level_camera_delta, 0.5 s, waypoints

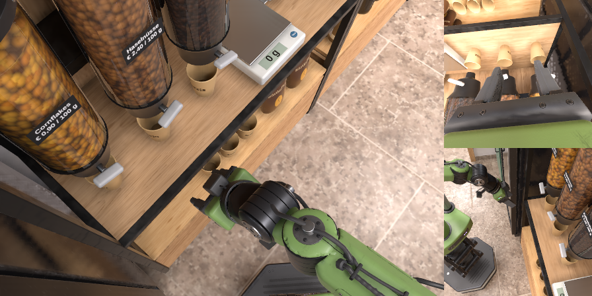R -32 726 189, -41 84 36, -60 5 -80, 57. Camera 1942, -1 94 35, 100 1 0

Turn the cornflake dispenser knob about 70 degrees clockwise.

R416539503547461505488
